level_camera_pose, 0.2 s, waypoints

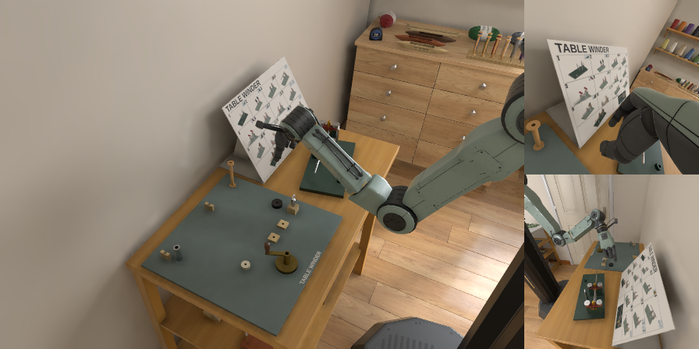R 37 820 1035, -24 96 11, 23 -5 97, 18, tips 19 30 149, 20 82 150, 8 52 89, -13 49 79. Base. Camera 976, -1 66 75, 100 2 0
R509705509476596511523495597018t500500500i500500500m500500500r500500500 B500500500

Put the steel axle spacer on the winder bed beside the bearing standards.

R491708487467594511520496598019i499501500m500500499
